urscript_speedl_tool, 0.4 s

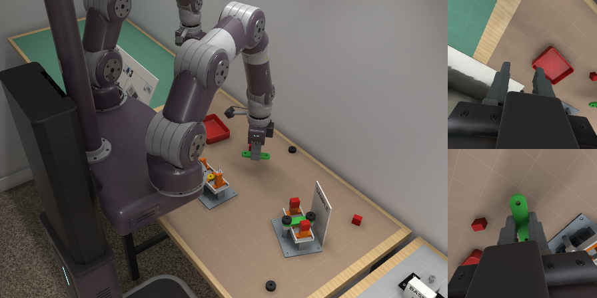R 109 932 1081, 0 100 0, -15 0 -99, 21. L -98 804 1385, 0 100 0, 87 0 -49, 38. Base. Camera 1001, 1 65 76, 100 -1 0

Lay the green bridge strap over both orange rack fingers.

speedl(in_tool([-0.001, -0.005, 0.001, -0.01, 0.00, 0.00]), a=5) # right
rq_move(254) # right
speedl(in_tool([0.005, -0.003, 0.003, 0.00, 0.00, 0.00]), a=5) # left
rq_move(153) # left
set_base([-0.037, -0.059, 0.000])
